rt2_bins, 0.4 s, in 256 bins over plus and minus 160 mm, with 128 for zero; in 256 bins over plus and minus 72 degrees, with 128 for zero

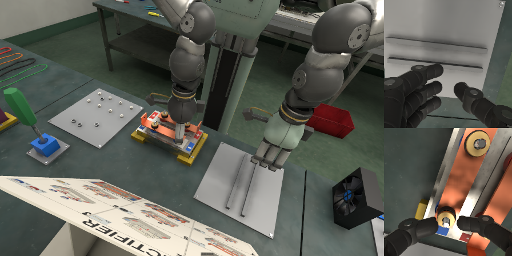R 537 38 71, 0 0 -100, -91 -43 0, 20, tips 0 -20 129, 23 101 131, 0 17 131, -23 98 132. L 525 282 119, 0 -1 -100, -100 -5 0, 13, tips 0 16 145, 23 -15 146, 0 -15 147, -23 -15 147. Base. Camera 903 200 517, -66 -23 -72, -44 89 12

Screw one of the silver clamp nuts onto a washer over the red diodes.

0 132 115 154 128 128 129 213 128 127 128 128 130 127 128 128 128 128 129 127 128 128 128 128 128 128 226 128 128 128 128 128 128 128 128 128 128 128 128 128 128 128
